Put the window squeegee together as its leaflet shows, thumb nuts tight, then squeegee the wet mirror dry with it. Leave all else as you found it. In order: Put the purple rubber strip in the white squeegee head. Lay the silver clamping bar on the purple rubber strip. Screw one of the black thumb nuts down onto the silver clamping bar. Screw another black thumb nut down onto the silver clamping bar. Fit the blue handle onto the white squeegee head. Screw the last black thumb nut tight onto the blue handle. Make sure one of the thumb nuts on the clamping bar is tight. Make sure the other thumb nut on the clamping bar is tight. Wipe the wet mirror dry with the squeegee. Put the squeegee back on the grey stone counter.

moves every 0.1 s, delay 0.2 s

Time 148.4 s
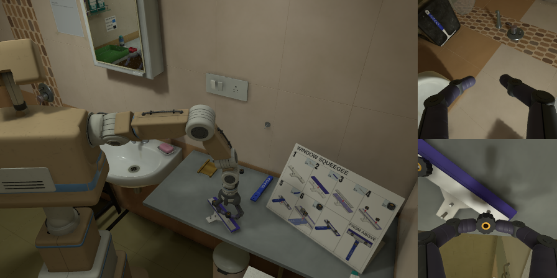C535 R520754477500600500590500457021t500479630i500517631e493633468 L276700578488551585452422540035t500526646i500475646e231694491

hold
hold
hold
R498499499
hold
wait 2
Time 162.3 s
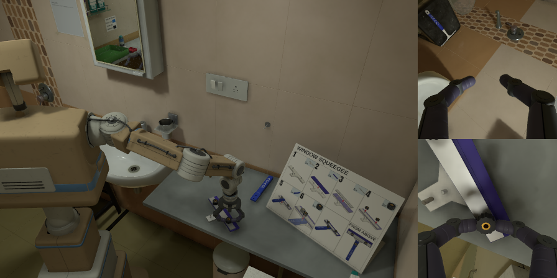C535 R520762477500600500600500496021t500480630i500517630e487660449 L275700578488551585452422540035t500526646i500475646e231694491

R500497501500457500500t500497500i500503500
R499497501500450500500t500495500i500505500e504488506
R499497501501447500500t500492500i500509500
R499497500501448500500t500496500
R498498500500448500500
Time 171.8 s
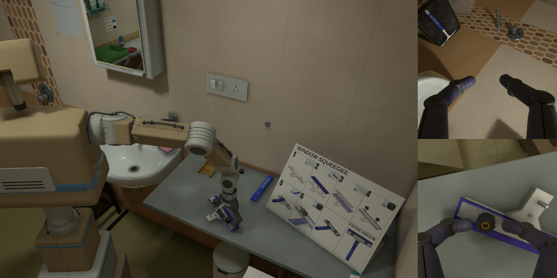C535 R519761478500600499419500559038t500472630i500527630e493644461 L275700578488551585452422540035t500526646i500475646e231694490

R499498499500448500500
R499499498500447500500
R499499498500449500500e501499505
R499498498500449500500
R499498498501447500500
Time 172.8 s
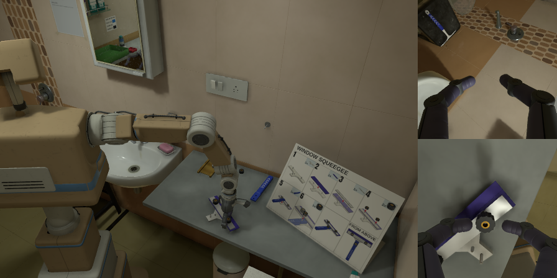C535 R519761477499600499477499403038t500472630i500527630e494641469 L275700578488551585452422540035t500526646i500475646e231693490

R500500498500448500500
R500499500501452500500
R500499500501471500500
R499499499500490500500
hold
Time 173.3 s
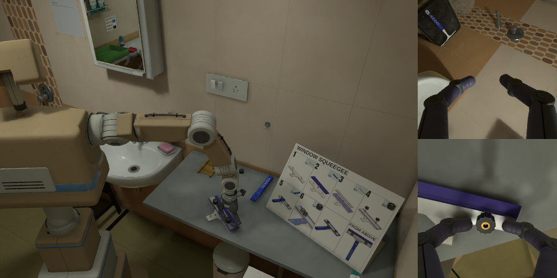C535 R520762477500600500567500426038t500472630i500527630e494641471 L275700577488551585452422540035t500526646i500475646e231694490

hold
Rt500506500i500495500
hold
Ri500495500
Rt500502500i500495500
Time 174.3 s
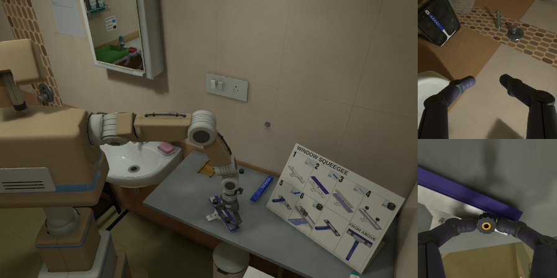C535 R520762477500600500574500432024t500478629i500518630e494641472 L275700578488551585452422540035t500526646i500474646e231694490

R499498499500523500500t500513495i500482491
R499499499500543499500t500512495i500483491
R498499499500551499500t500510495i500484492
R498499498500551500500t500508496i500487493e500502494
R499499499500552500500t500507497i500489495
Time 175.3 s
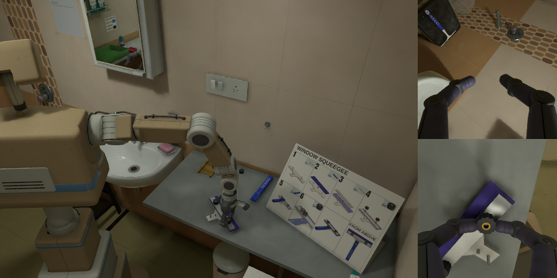C535 R519762477500600500445499417020t500480629i500516629e494641469 L275700578488551585452422540035t500526646i500475646e231694491

R499499500500551500500i500495498
R499500500500551500500
R499499501500551500500e500505492
R499499501500552500500
R499499500500550500500
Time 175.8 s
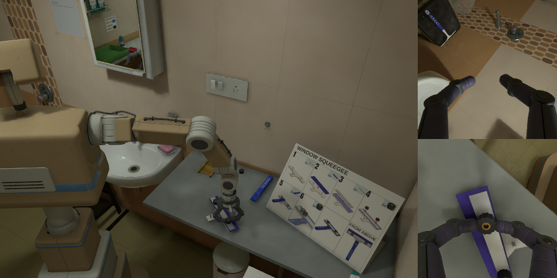C535 R519762477500600499400500499020t500480629i500516629e493643466 L275700578488551585452422540035t500526646i500475646e231694491

R500499500500551500500
R500499500500551500500
R500499500500551499500e498508490
R500499500500551499500
R500499499500551500500
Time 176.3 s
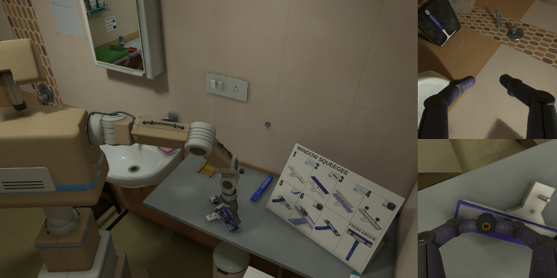C535 R519762478500600500443500582020t500480629i500516629e493645461 L275700578488551585452422540035t500526646i500475646e231694491

R500499499500552500500
R500499499500550500500
R500499499500551500500e495512489
R500499499500551500500
R500499499500552499500
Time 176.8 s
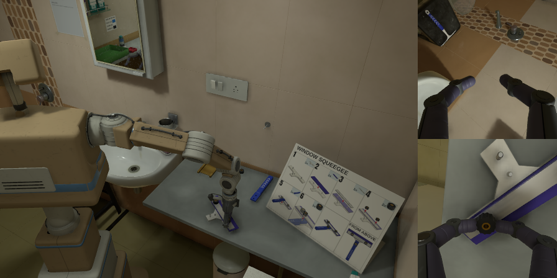C535 R520762478500600499536501593020t500480629i500516629e491650456 L275700578488551585452422540035t500526646i500474646e231694491

R500499498500552499500
R500499498500550500500
R500499498500552500500
R500499498500552499500e492520490
R500499498500548499500e488528489
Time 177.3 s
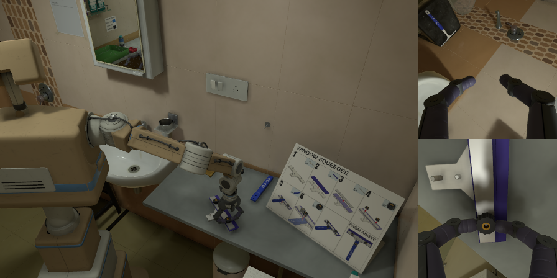C535 R520762478499600500597501523020t500480629i500516629e489656451 L275700578488551585452422540035t500526646i500475646e231694491

R499499498500529500500
R498500498500509500500
hold
R499499499
R499499499500499500500
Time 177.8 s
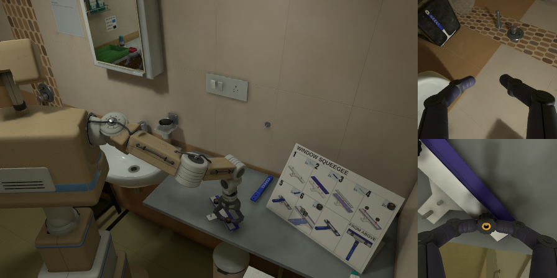C535 R520763477500600500594500467020t500480629i500517629e485665448 L275700578488551585452422540035t500526646i500475646e231694491

R499498499500497500500t500501500i500498500
R500497499500492500500t500499500i500501500
R500497500500474500500t500497500i500503500
R500497500500457500500t500495500i500505500
R499497500501450500500t500492501i500510500e504488502
R499497501501448500500t500495500i500508500
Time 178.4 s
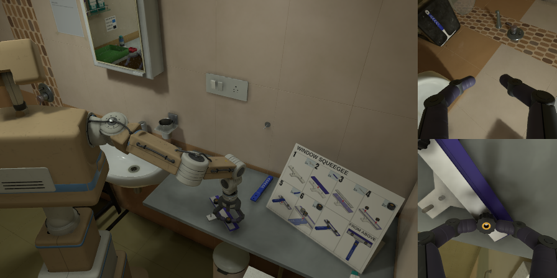C535 R520762477500600499599500486024t500478629i500518630e486663448 L275700578488551585452422540035t500526646i500475646e231694491

R500497500500449500500t500498500
R500498500500447500500i500502501
R499498500500448500500
R498498500500449500500
R498499500500449500500
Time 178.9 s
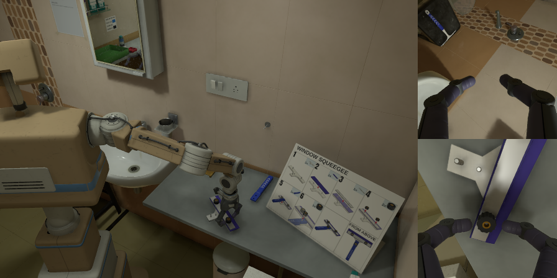C535 R520762478500600500567500574039t500472630i500527630e489656451 L275700578488551585452422540035t500526646i500475646e231694490

R498499500501449500500e504492507
R499498500501448500500
R499498499500449500500
R498498499500449500500
R498498499500448500500
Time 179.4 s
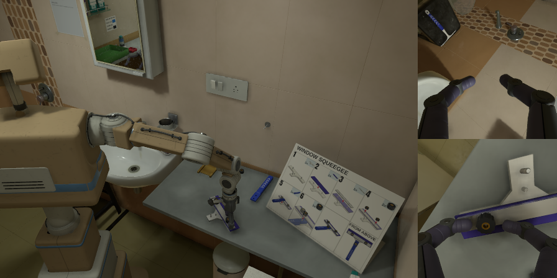C535 R520762478500600500475500597039t500472630i500528631e491649456 L275700578488551585452422540035t500526646i500475646e231694490

R498498499500448500500e501494507
R498499499500449500500
R498499498500448500500
R499498498500449500500
R499498499501448500500
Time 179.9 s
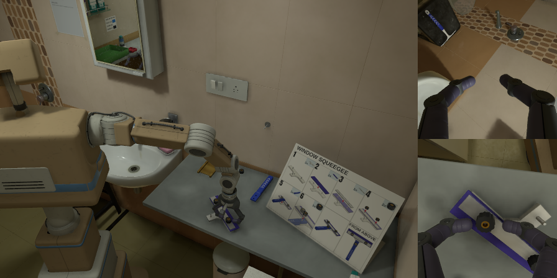C535 R519762478500600500405500532039t500472630i500528631e493645461 L275700578488551585452422540035t500526646i500475646e231694490

R499498499501449500500
R499498498500448500500e501498505
R499499498500447500500
R500499498500447500500
R500498498500448500500
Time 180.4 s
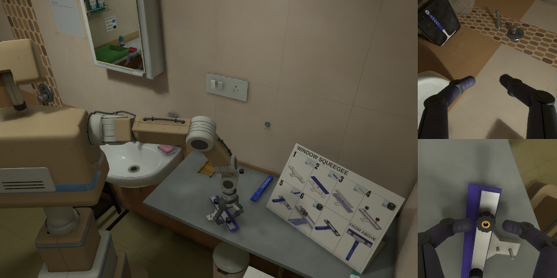C535 R519761478500600499420499440039t500472630i500528631e493642465 L275700578488551585452422540035t500526646i500475646e231694490

R500499498501449500500
R500500498501449500500
R500500499500448500500
R500499499500453500500e500500501
R500499499500470500500
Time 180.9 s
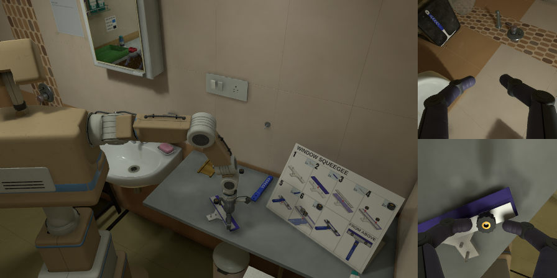C535 R520762477500600500508500400039t500472630i500528631e494641469 L275700578488551585452422540035t500526646i500474646e231694490

hold
hold
hold
R499498499501500500500t500506501i500495500
hold
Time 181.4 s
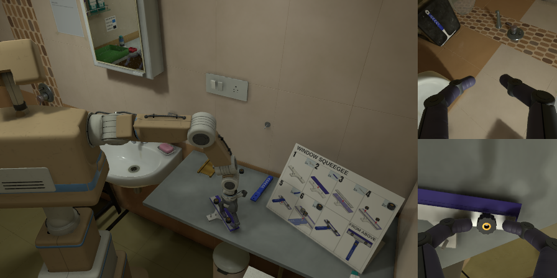C535 R520762477500600499551500414039t500472630i500528631e494641470 L275700578488551585452422540035t500526646i500475646e231694490

Rt500505500i500495500
Ri500495500
Rt500501500i500495500
Rt500502500i500495500
Rt500503500i500495500
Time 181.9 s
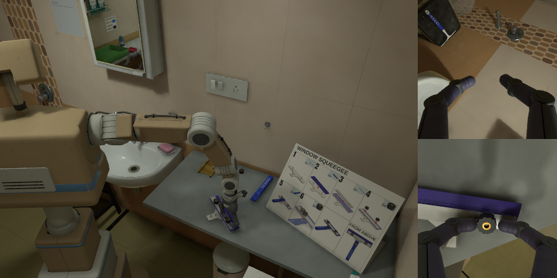C535 R520762477500600500551500414026t500478630i500521631e494641470 L275700578488551585452422540035t500526646i500475646e231694490

Rt500504500i500495500
Rt500502498i500494497
Rt500510494i500483490
Rt500516489i500474481
Rt500518488i500473479
R499498499500512500500t500520488i500471479
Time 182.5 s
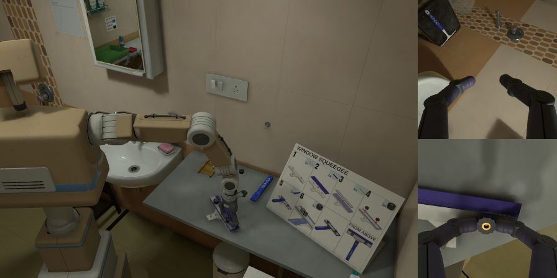C535 R520762477500600500551500414019t500481629i500516630e494641470 L275700578488551585452422540035t500526646i500475646e231694490

R499499499500534500500
R499499499500549499500
R499499499500552499500
R499499499500551500500
R499499499500551500500
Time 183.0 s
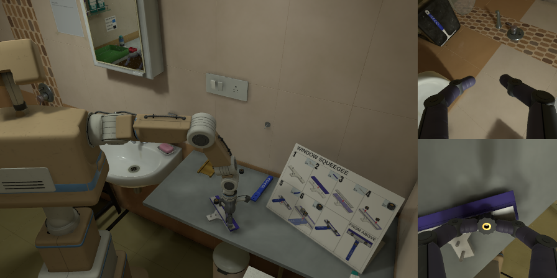C535 R520762477500600500500500400018t500481629i500516630e494642469 L275700578488551585452422540035t500526646i500475646e231694490

R499499499500551500500e500504492
R499499499500550500500
R499498499500551500500
R499498499500551500500
R499499500500550500500
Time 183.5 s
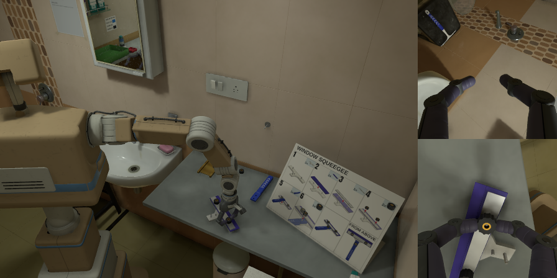C535 R520762477500600500417500444018t500482629i500516631e494643466 L275700577488551585452422540035t500526646i500475646e231694491

R499499501500551500500e500506493
R499500500500551500500
R499501500500551500500
R499501499500550500500e499509492
R499502500500551500500
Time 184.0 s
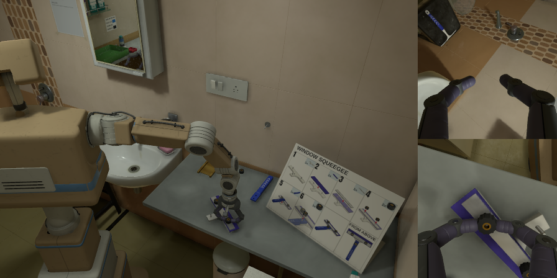C535 R520762478500600500407500536018t500482629i500516630e493645462 L275700578488551585452422540035t500526646i500474646e231694490

R499502500500545500500
R498502500500536500500
R498502500500523500500
R499502500500510500500
hold
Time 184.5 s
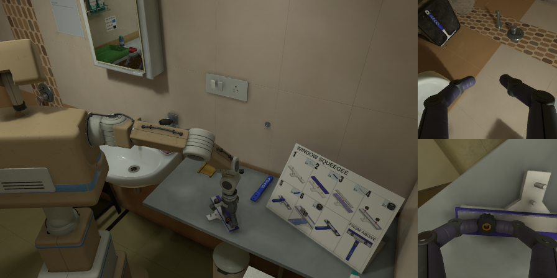C535 R520763478500600500462500592018t500481629i500516630e492648458 L275700577488551585452422540035t500526646i500475646e231694491

hold
R499504500
R499506500500502500500
R499506500500512500500
R499505499500520500500e499510496
R499505499500515500500
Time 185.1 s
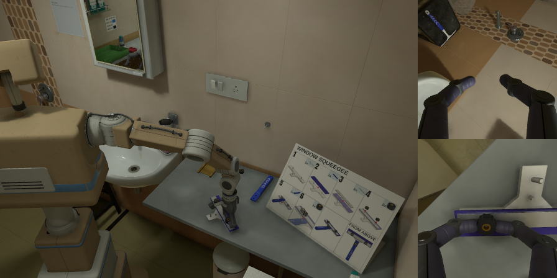C535 R520763478500600500470500595019t500481629i500516629e492649458 L275700577488551585452422540035t500526646i500475646e231694491

hold
hold
R499505500500523500500
R499505499500543500500
R499505499500536500500
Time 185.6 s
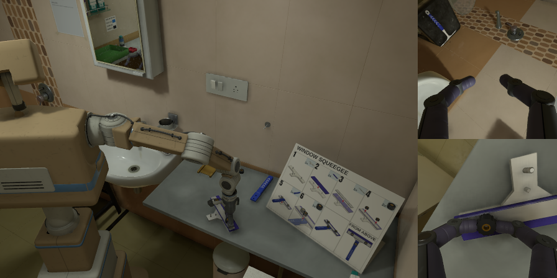C535 R520763478500600500492500600019t500481629i500516629e491651456 L275700577488551585452422540035t500526646i500475646e231694491

R499505498500520500500
R500505498500509500500
hold
hold
R500501498t500515492i500476486
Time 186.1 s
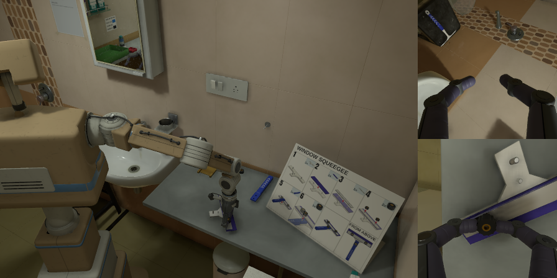C535 R520763478500600500536500593019t500481629i500516629e490654454 L275700577488551585452422540035t500526646i500475646e231694491

R500497498t500505498i500491497
Rt500499500i500501500
R499496499t500497500i500503500
R497489502t500495500i500505500
R494480506500499500500t500492501i500509500
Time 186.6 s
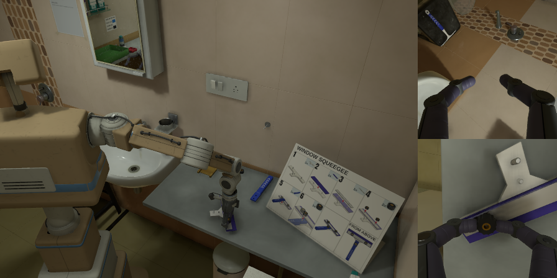C535 R520763478500600500536500593021t500480629i500517630e490653453 L276700578488551585452422540035t500526646i500474646e231694491

R490477513500492500500t500493501
R487478519500485500500t500498500i500505500
R485480523500483500500t500501500
R483483524500482500500
R482485525500482500500
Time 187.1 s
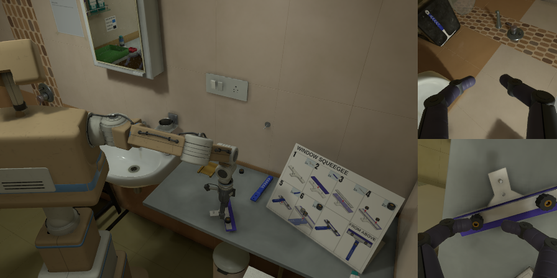C535 R515753485500600500522500598037t500472630i500526630e490648452 L275700577488551585452422540035t500526646i500475646e231694491

R482486526500482501500
R483488526500482501500e503501513
R482489526500482500500
R482489526501483500500
R482490527501483500500
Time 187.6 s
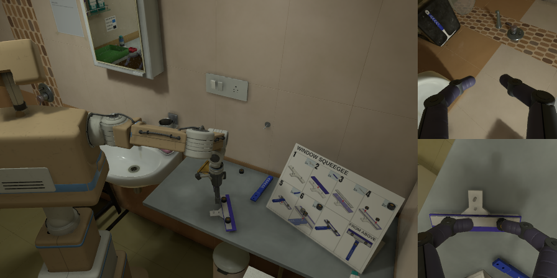C535 R506746500500600499488501599036t500473630i500526630e492646457 L275700578488551585452422540035t500526646i500475646e231694491

R481491527500482500500
R481491527500482500500
R482491527500483500500
R482492527500482501500
R482493526500482501500
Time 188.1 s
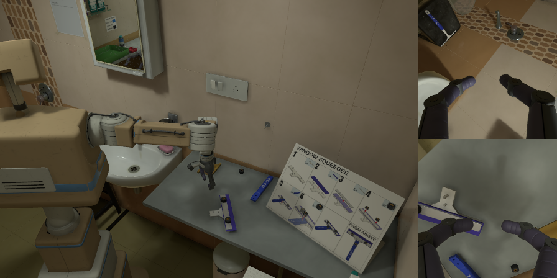C535 R496741515501600500455500589036t500473630i500526630e494646467 L275700578488551585452422540035t500526646i500475646e231694491

R481492527500482500500
R481492528500483500500
R481493528500483500500
R481494527500482500500
R482494525500483500500
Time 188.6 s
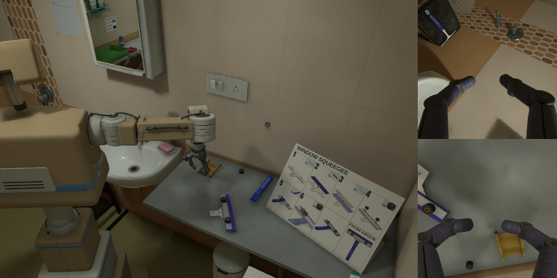C535 R486738531500600500428500569036t500473630i500526630e494646482 L275700578488551585452422540035t500526646i500475646e231694491

R489495515501490500500
hold
hold
hold
R499499499
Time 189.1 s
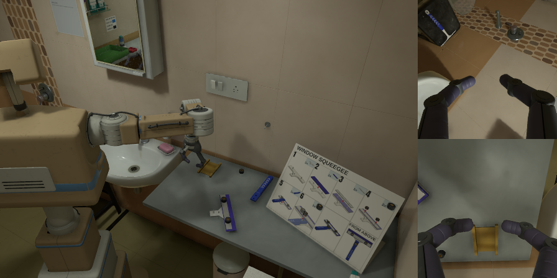C535 R481736539500600500416500554036t500473630i500526630e492647492 L275699578488551585452422540035t500526646i500475646e231694491

hold
B499498501
B495492502
B490484503
R502499498500500500500 B486476505
B482468506
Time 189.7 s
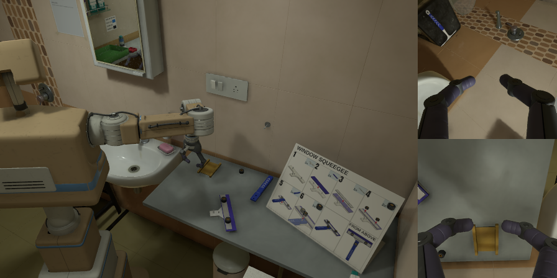C535 R481736539500600500416500554036t500473630i500526630e494647491 L276700577488551585452422540035t500526646i500475646e232694489

R502500499 B478463507
B475459509
B474456509
B473455509
B474456509
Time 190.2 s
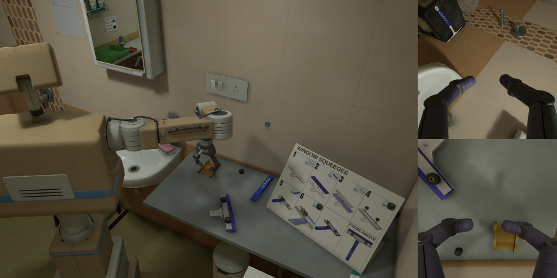C535 R498736533500600500415500552036t500473630i500526630e511647485 L292699565486551585451422539035t500526646i500475646e250694476

B475458509
B478462508
B480467506
B484474505
B489482504
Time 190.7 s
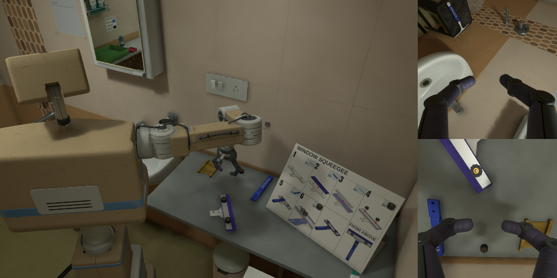C535 R520736525500600500413500549036t500473630i500526630e535647478 L313699550482551584450422537035t500526646i500475646e274694460

B494490502
hold
hold
hold
hold
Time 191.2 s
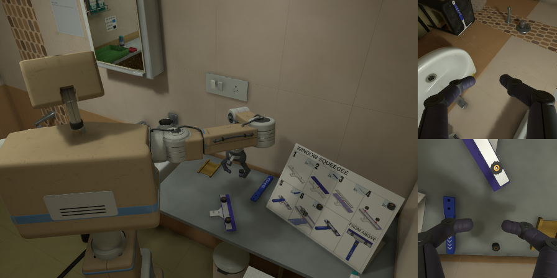C535 R528736522500600500412500548036t500473630i500526630e543647476 L321700545482551584449422536035t500526646i500475646e283694454

hold
hold
hold
hold
R509502501500501500500t500498500i500502500
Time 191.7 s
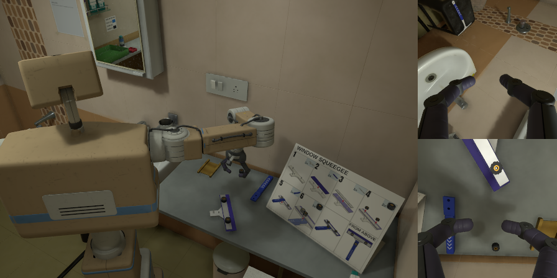C535 R528736522500600500412500548036t500473630i500526630e543647475 L321699545482551584449422536035t500526646i500475646e283694455

R520507502500502500500
R528512504500502500500
R533515506501502499500
R536517506501503499500
R536518506
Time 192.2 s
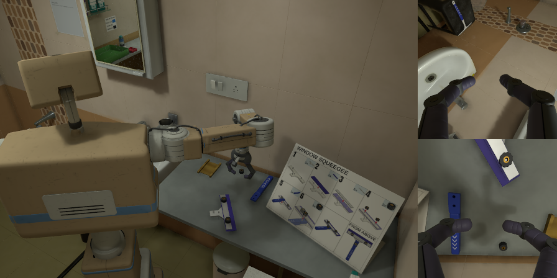C535 R536740523500600500413500550040t500472630i500528630e543648476 L321700545482551584449422536035t500526646i500475646e283694455

R536521506500502499500
R534524506500503499500
R528526504501503499500
R521526503
R510516501501501499500
